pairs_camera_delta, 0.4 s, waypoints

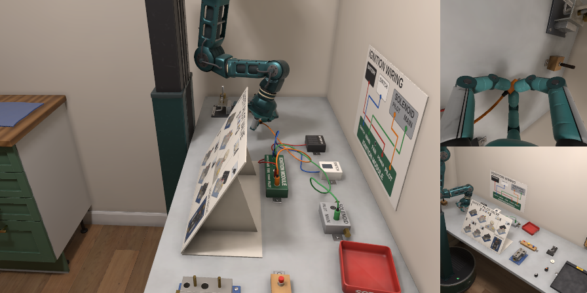R 145 -96 1334, -3 42 91, 48 -79 38, 10, tips 0 -15 136, 9 5 135, -14 8 137. Base. Camera 1490, -3 -87 -50

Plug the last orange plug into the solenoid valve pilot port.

position x=+2 y=-16 z=-15 rotation rx=+1.1 ry=+2.8 rz=-4.2 grip=-10 thumb thumb_x=+0 thumb_y=+5 thumb_z=-4 index index_x=+0 index_y=+0 index_z=+1 middle middle_x=+8 middle_y=-6 middle_z=-7 | base forward=+0 left=+0 turn_left=+0.0
